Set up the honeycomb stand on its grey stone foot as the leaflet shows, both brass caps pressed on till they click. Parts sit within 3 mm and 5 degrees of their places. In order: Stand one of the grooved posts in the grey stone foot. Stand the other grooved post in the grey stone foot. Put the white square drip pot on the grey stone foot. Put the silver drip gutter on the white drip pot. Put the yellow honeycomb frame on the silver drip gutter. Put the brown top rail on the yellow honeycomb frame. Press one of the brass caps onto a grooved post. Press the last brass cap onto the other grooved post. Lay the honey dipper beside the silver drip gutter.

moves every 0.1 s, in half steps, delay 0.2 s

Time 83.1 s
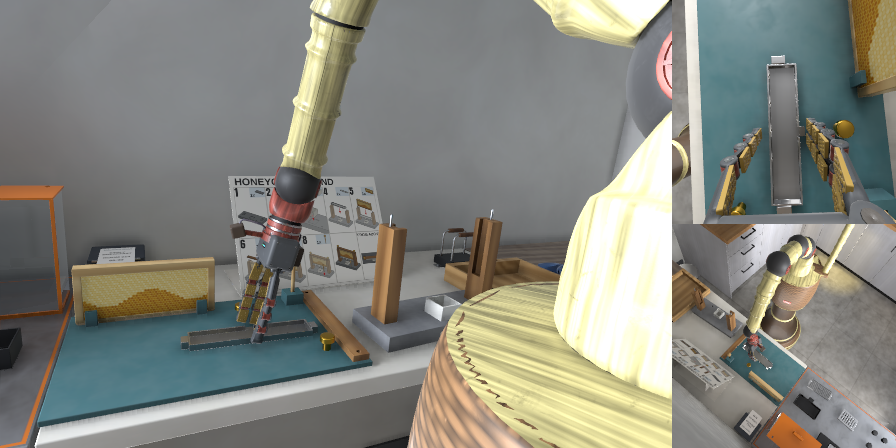C514 R470593443476596490463500593069e514434404

R502496496502500502460
R502496496500500500460
R500496498500500500490
R500496500500500500490
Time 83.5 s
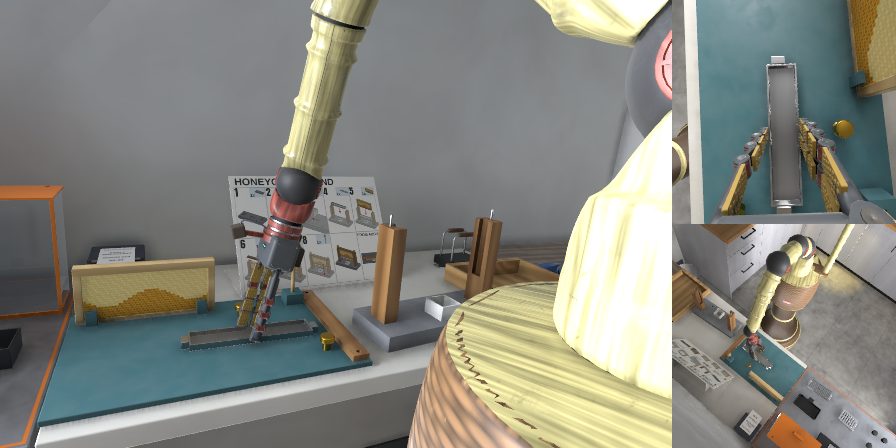C514 R470593443475596491463499593049e515434404

R500496498500500500490
hold
hold
R502496498
hold
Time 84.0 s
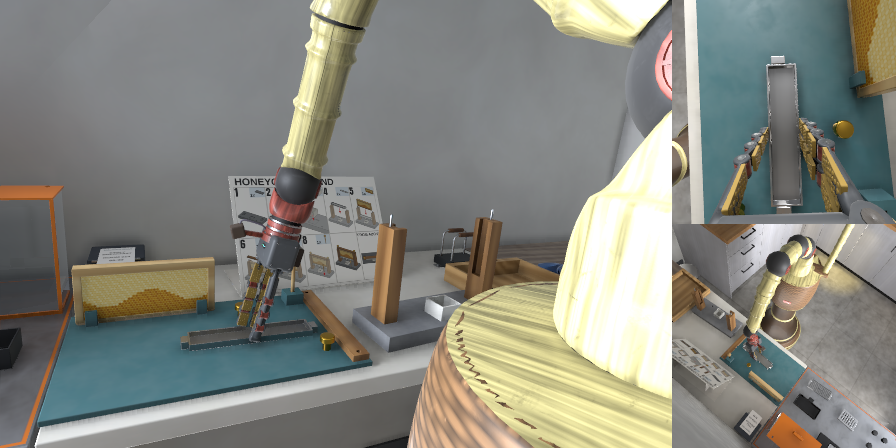C514 R470593443475596490463500593049e514434404

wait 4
R502478498
R502456498
R506432498500494500500
R512420494500486500500
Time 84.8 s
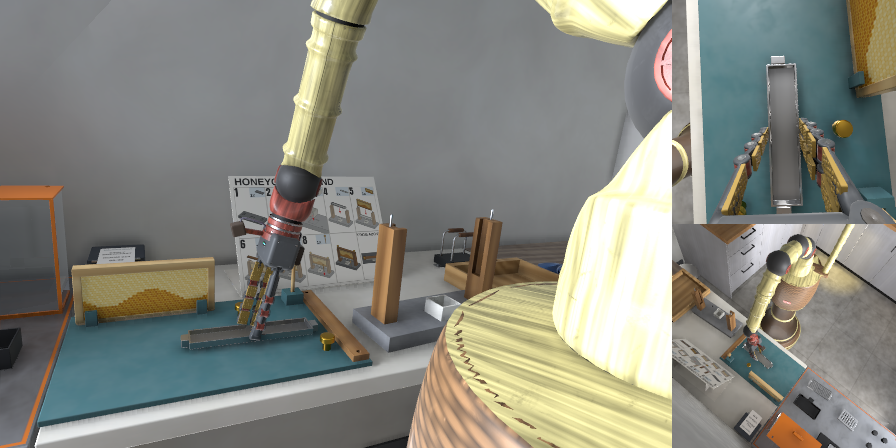C514 R470591443475596490463500593049e515434404

R518418496500476500500
R524426496498468500500
R526438498498464500500
R524446500500462500500
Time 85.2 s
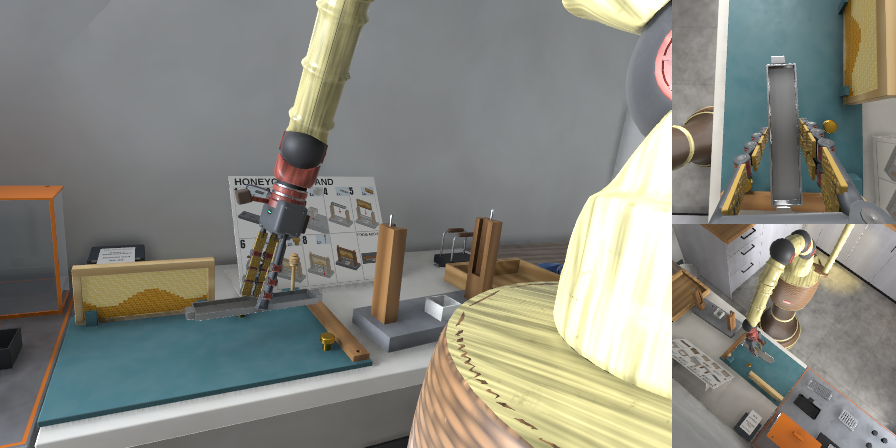C514 R473575442476596488452499587049e519423399

R524450500500462500500
R526450500500462498500
R528452500500462498500
R528452502500464500500
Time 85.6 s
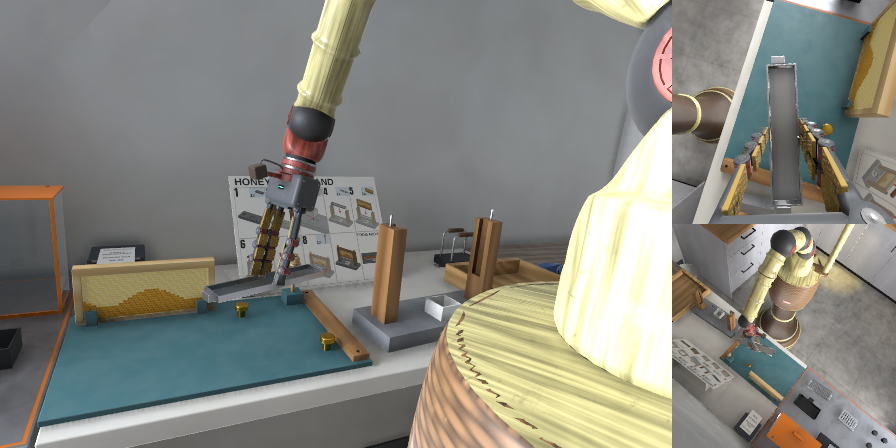C514 R478564443481596482430499571049e523416396

R528452502500464500500
R528452502500464500500
R530454502500462500500
R530456504500462500500
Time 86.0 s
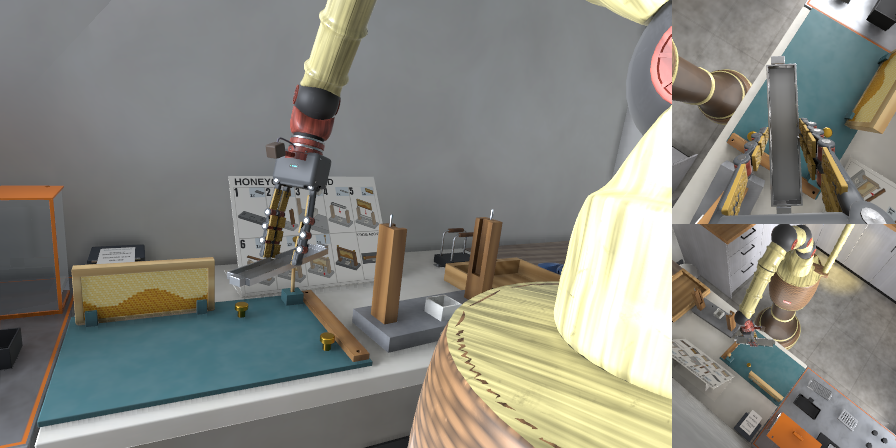C514 R484555444486597478413499550049e526412394

R530458506500464500500
R532456506500464498500
R534456506500464498500
R534458506500464500500
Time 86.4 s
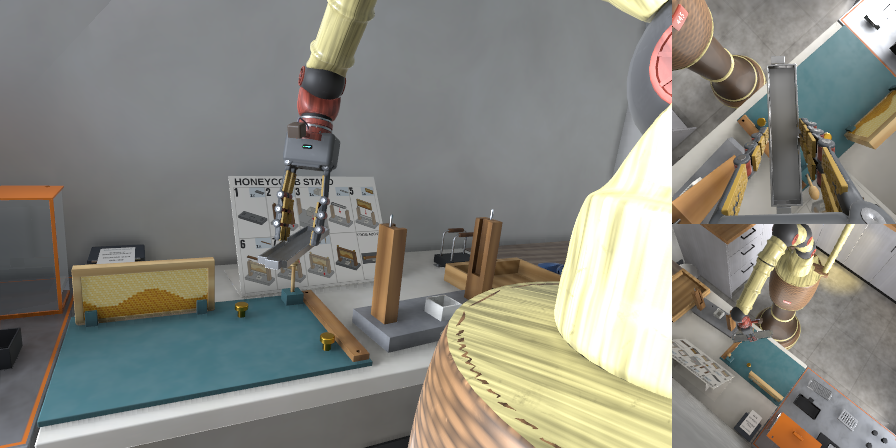C514 R490546445493596475403499524049e529408392

R534462506500464500500
R534462508500464500500
R534460510500464500500
R534462510500464500500
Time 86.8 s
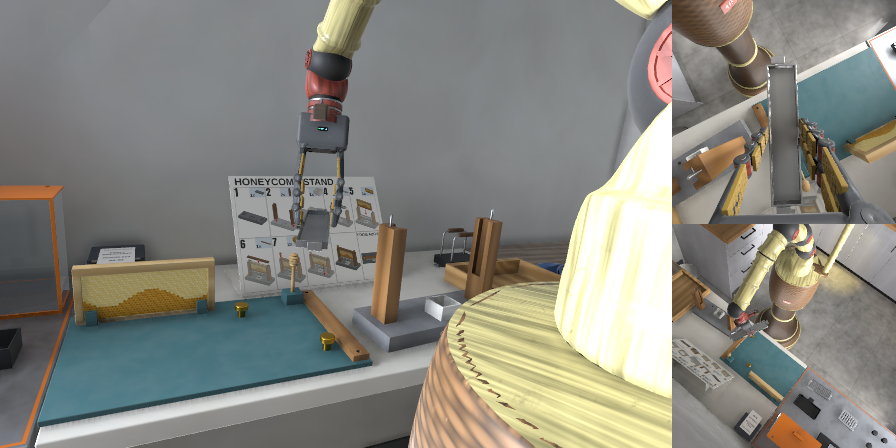C514 R497539447500597474400499497049e532405390

R536464510502462500500
R536466510502462500500
R536466510500464498500
R536466512500464498500
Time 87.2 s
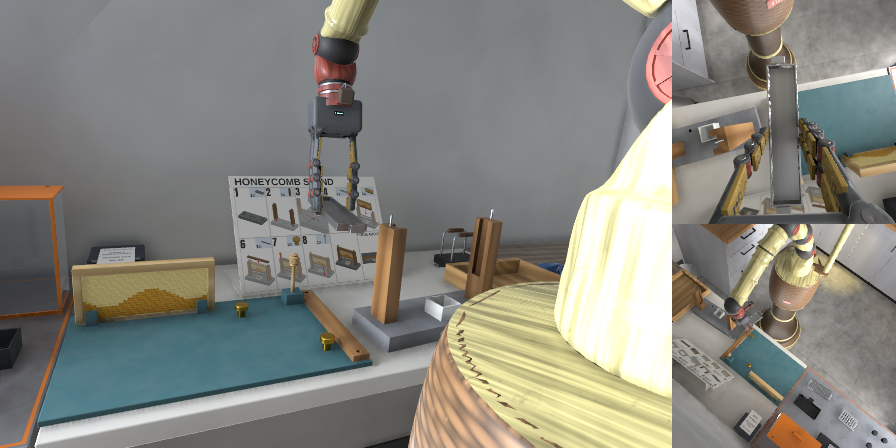C514 R505532450506597475405499470049e534402388

R538468514500464500500
R538470512500464500500
R540472512500464498500
R540472514500464498500
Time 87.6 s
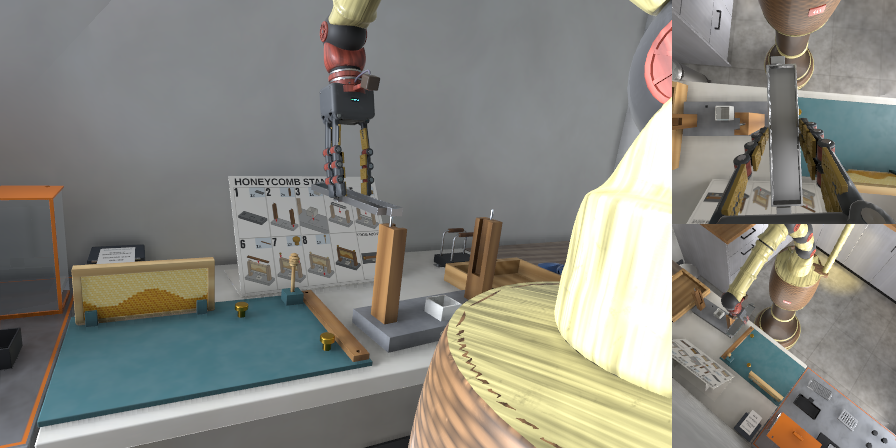C514 R513525453513597478416499446049e537400387

R538474514500464500500
R540476514500464500500
R542478514500464500500
R540478516500464500500
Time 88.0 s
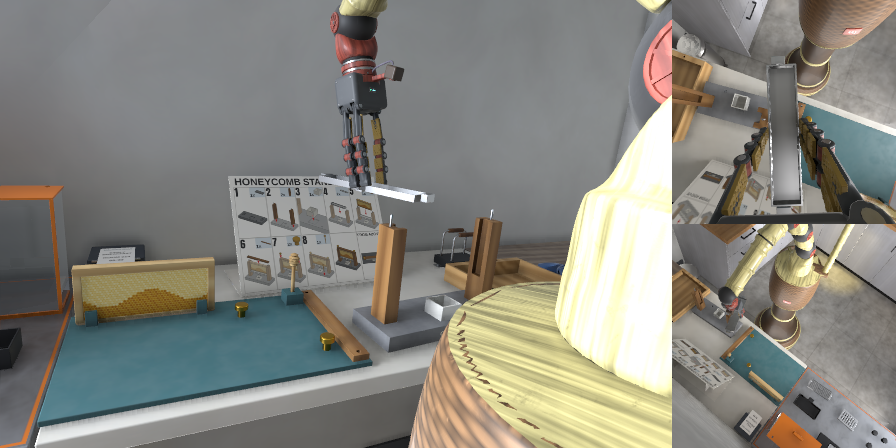C514 R521521457518597482433499426049e540398385

R540480518500462498500
R542484516502464498500
R542486516502464500500
R542488516500464500500
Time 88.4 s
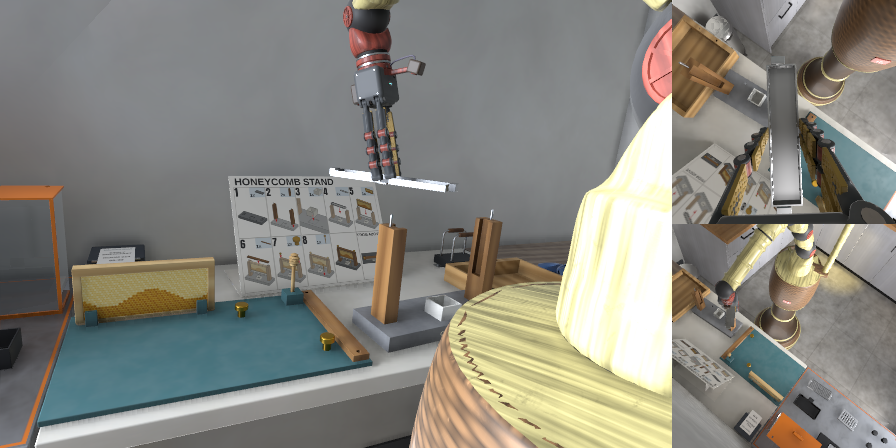C514 R530517461523596487456499410049e543396384

R542490516500464498500
R544494516500464498500
R542496516500464500500
R542500516500464500500
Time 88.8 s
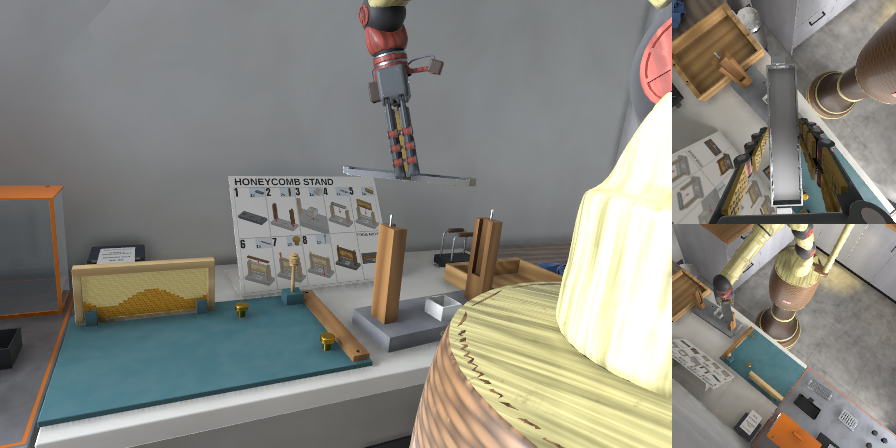C514 R539516465526596494481499402049e546394382

R542504516502464500500
R542506514502462498500
R540508514500462498500
R538512512500464500500
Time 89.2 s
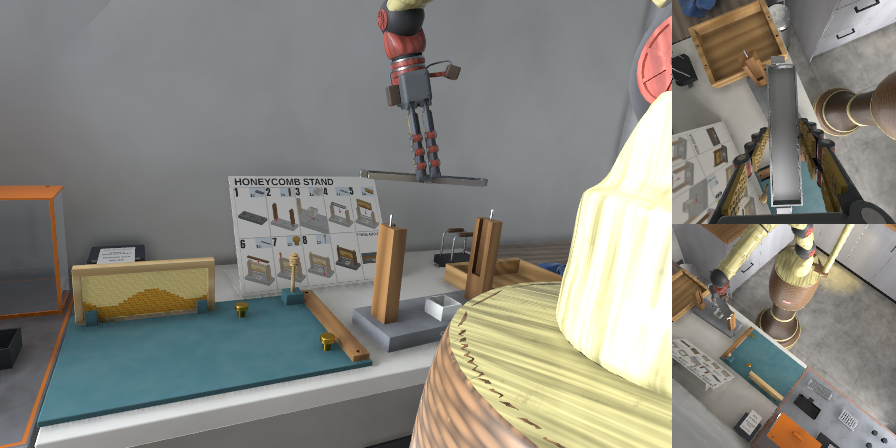C514 R548517470526596501508499400049e550393382

R540522512500464500500
R542532512502466500500
R540550508502470500500
R534560506500476500500
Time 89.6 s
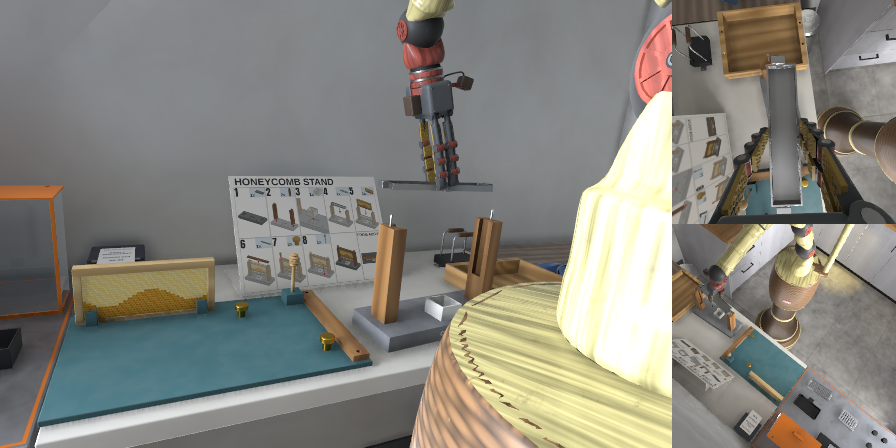C514 R556522473525596508535499406049e553393382

R520556500
R506540498502496500500
R498518496
hold
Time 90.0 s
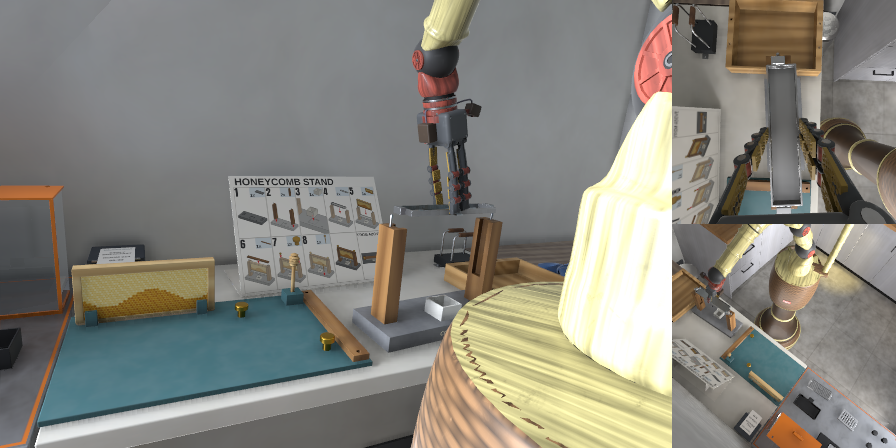C514 R563534475524597511548498412049e556397387

hold
hold
hold
hold
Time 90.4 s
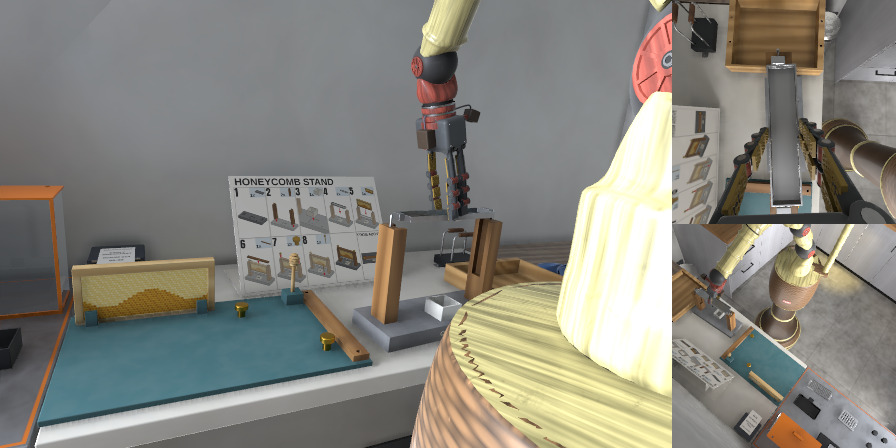C514 R562536475524596512548499412049e556398388

R502500496508500502500
R504502496518502506500
R506502494522502506500
R506500494520500506500
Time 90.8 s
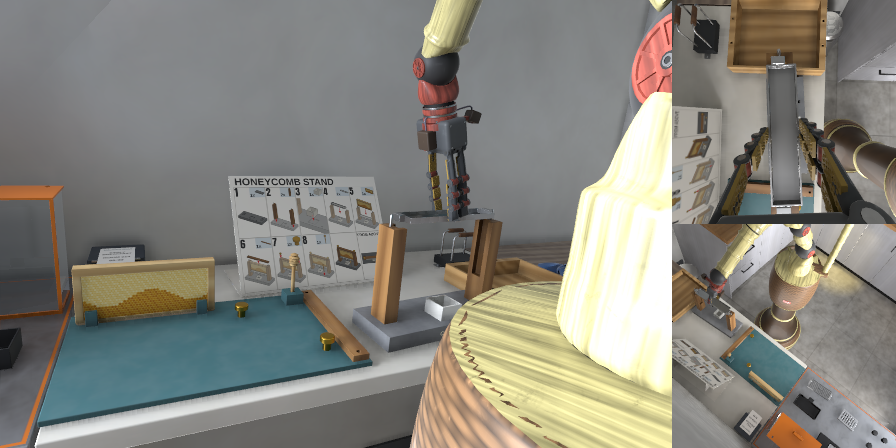C514 R562536475523596516548503412049e556398388

R502504494514500506500
R500504496510500504500
hold
R498500496502500502500
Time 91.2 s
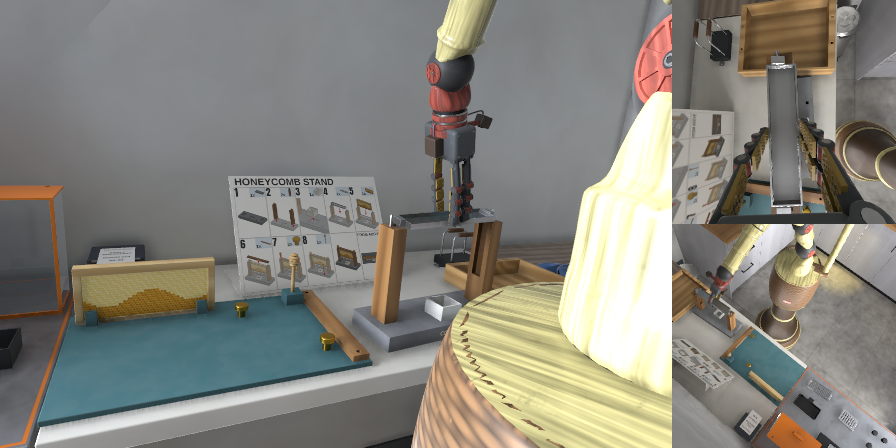C514 R563538474518594528547517413049e558395384

R496498494
R496496492500500502500
R496498494498500504500
R500498496
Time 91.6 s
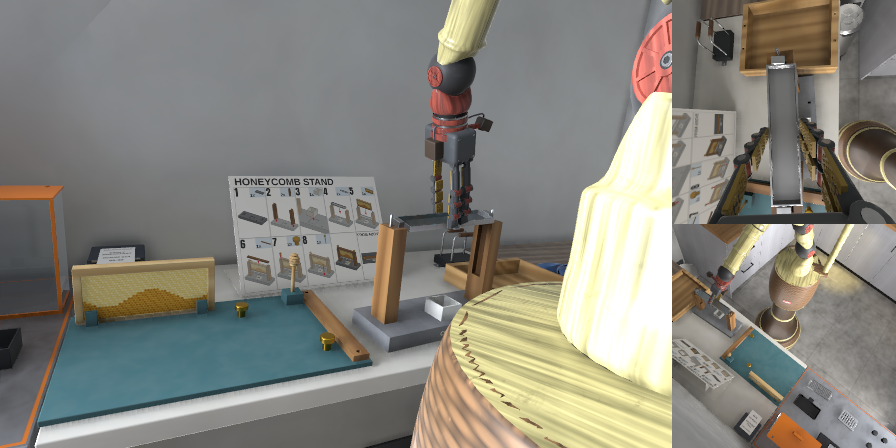C514 R563539474517594529547518414049e558395383

R504500496
R506498492498498500500
R504498494494500498500
R502498498488500494500
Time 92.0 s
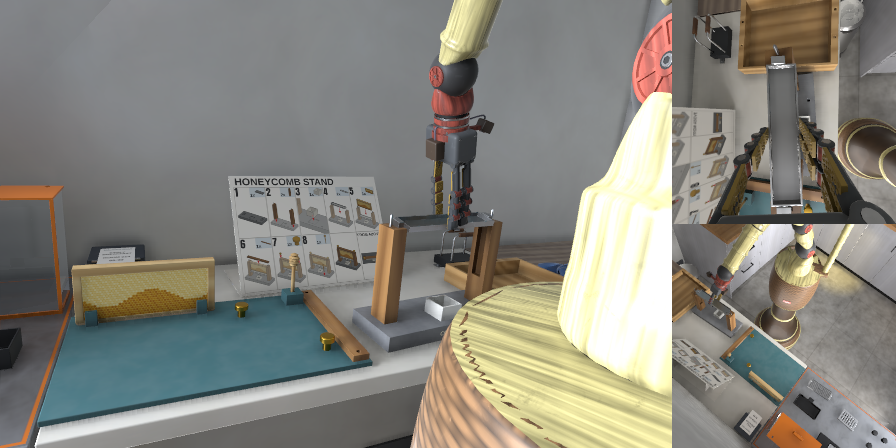C514 R563539474516595528547518413049e559395384

R498502502486500492500
R496502504486500490500
R496502502486500492500
R498500500490500494500
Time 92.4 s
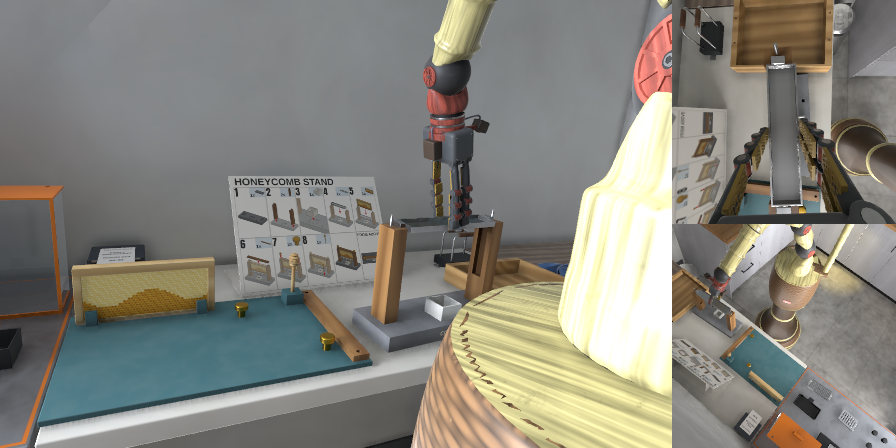C514 R563540474520596520548508412049e558397387

hold
R500494496
R500494496500500500500
hold
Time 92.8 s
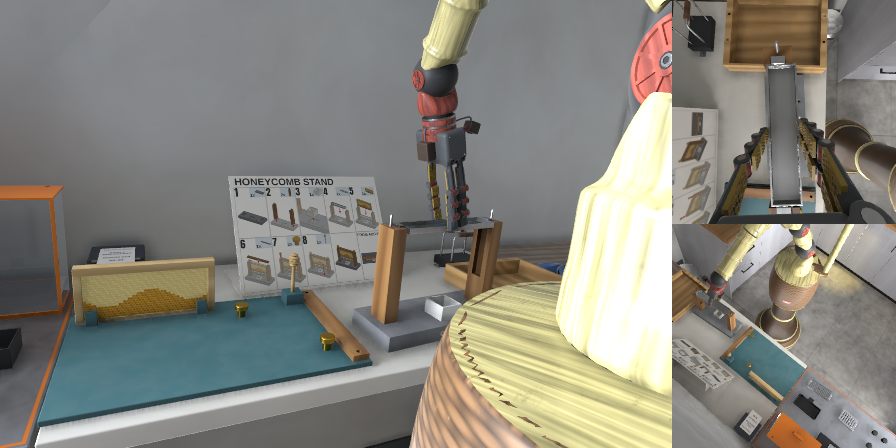C514 R563541475523596514548501412049e556400390

hold
R498510498
R498524498
R500542496
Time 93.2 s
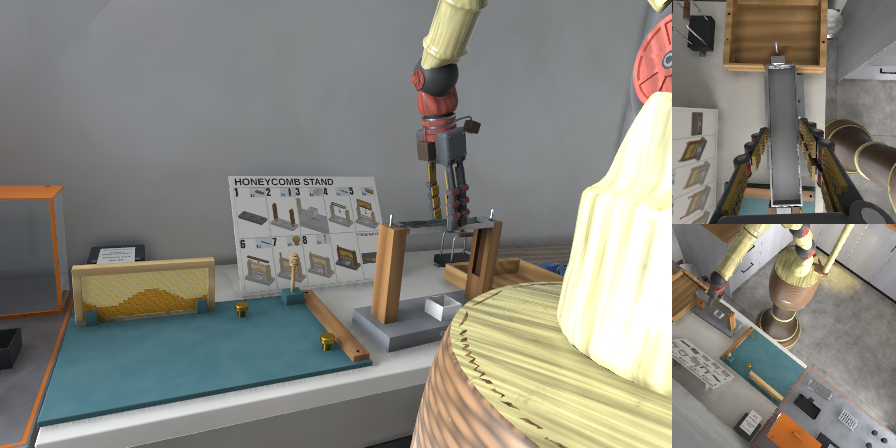C514 R563541475523596514548501412049e556400390

R500550498
R500556496
R500558496
R500558496
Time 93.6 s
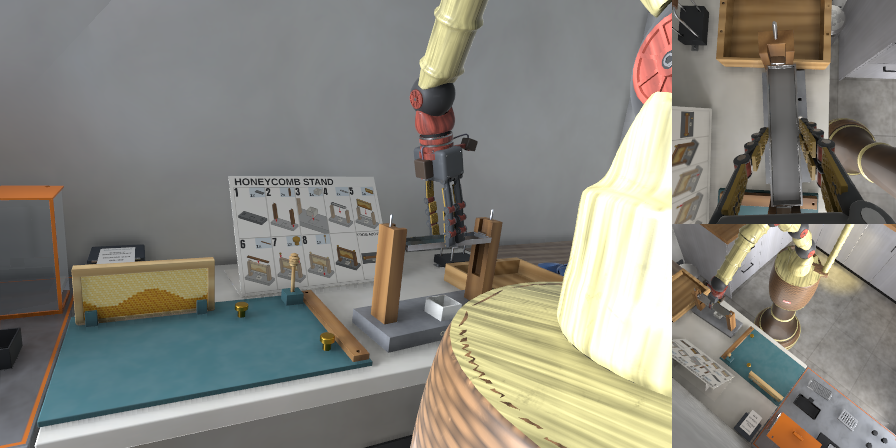C514 R563551475523596513548501412049e555405395

R500558496500500502500
R500552496
R500546494
R500532496
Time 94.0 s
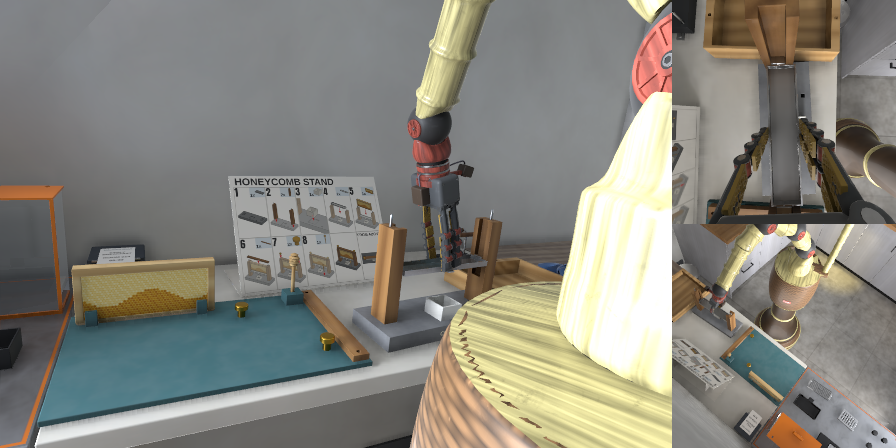C514 R562565475523597513548501412049e555413402

R500518498
R500506498
hold
hold
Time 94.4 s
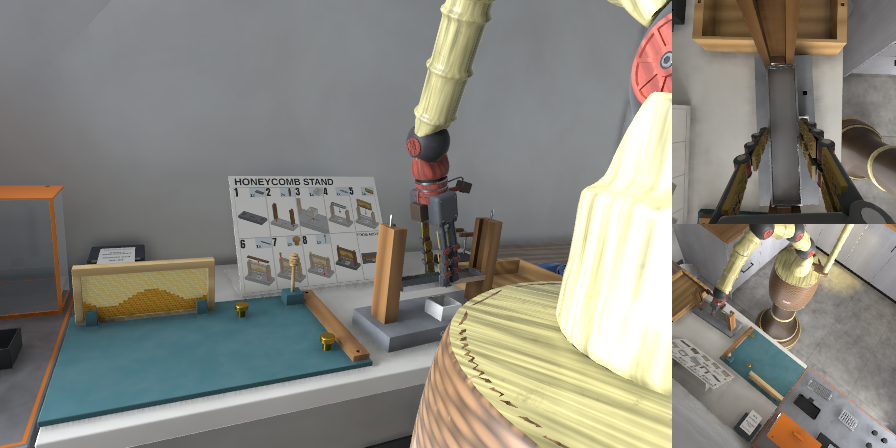C514 R563571475523596513548501412049e554418406

R500502496500500500513
hold
hold
hold
hold
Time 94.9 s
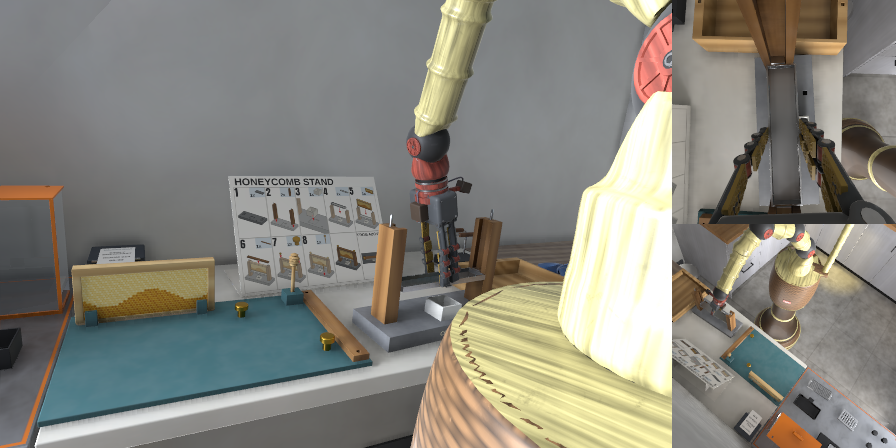C514 R563571475523596513548501412049e554418406

hold
R500484494
R496468494
R492456496
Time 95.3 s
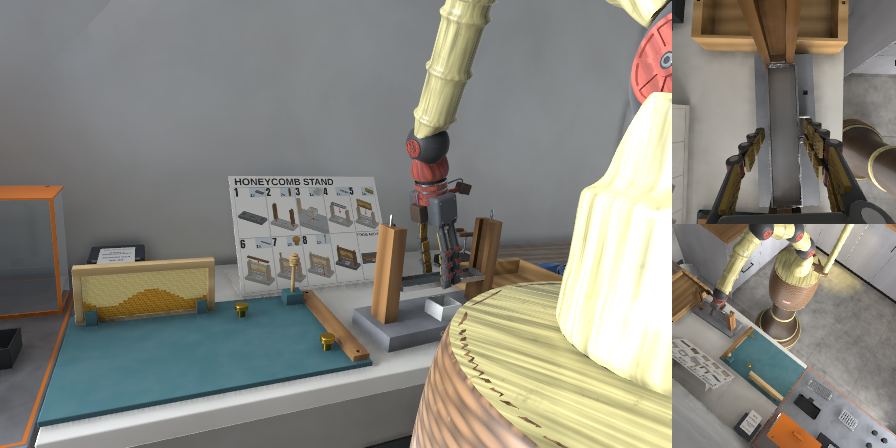C514 R562572475523596513548501412062e554418406

R492456498
R484462508
R470468526
R450470542498500504482
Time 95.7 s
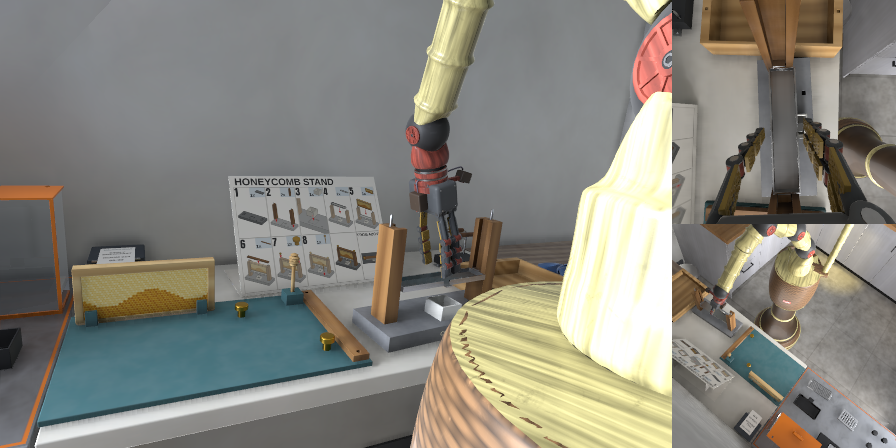C514 R561565475523596514548501412062e554414402

R430468551494500508500
R415466553492502514500
R406466545490502520500
R402470535490502524500
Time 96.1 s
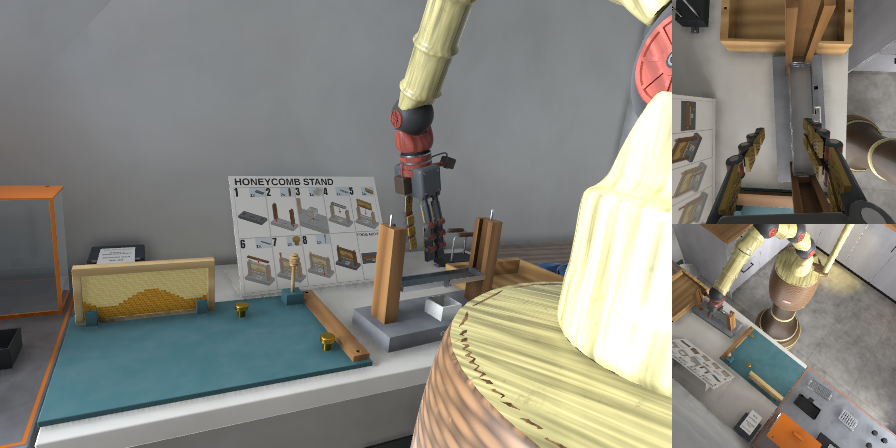C514 R551559483520597511548501412062e550414404

R398472527490502524500
R394476517490502524500
R390480509488502526500
R390484501488502526500
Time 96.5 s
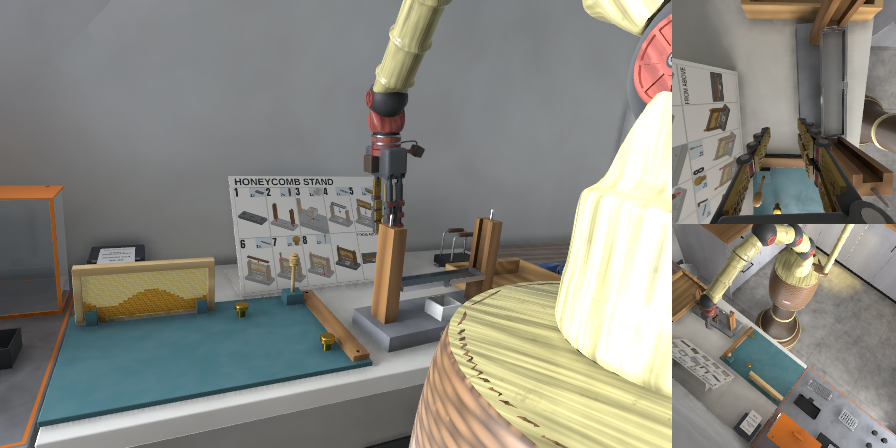C514 R531553492506600503546500411044e545419407

R390486493488502524500
R390488485490502524500
R392490479490502526500
R392494473490502526500
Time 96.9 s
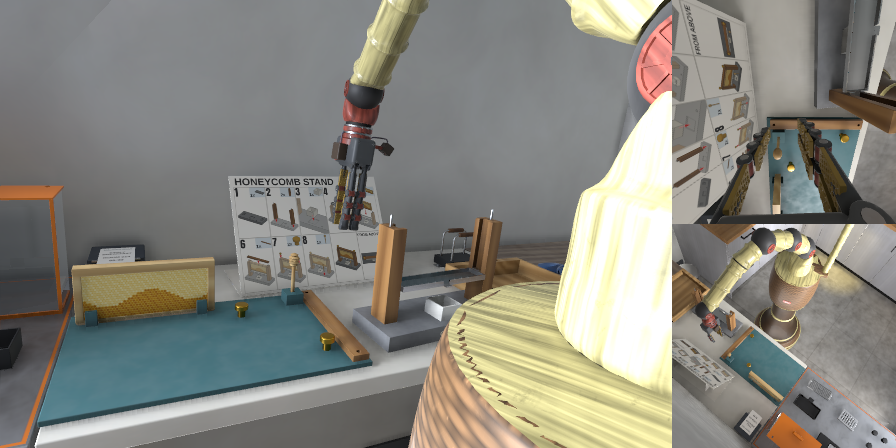C514 R507550493489599494545499410044e539425410

R394496469490502524500
R394500463488502524500
R396502459488502524500
R396504457490502524500
